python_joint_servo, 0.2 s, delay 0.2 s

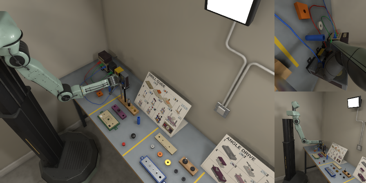R joints -28 14 75 41 -68 -132, 537 385 61, 56 36 -74, -68 71 -18, 0, tips 23 42 129, 25 67 131, 8 55 75, -13 52 67. Torso joints 825. Base. Camera 740 -776 1379, -4 63 -77, 100 6 0
arm.servo_j([-0.494, 0.249, 1.316, 0.719, -1.184, -2.297])
arm.gripper.move(0.000)
arm.move_thumb(0.023, 0.042, 0.129)
arm.move_index(0.025, 0.067, 0.131)
arm.move_middle(0.008, 0.055, 0.075)
arm.move_ring(-0.013, 0.052, 0.067)
torso.move(0.825)
base.move(0.000, 0.000, 0.000)

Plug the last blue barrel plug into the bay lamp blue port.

arm.servo_j([-0.492, 0.247, 1.319, 0.716, -1.186, -2.294])
arm.move_thumb(0.025, 0.062, 0.118)
arm.move_index(0.029, 0.047, 0.119)
arm.move_middle(0.008, 0.054, 0.074)
base.move(0.000, 0.000, -0.001)
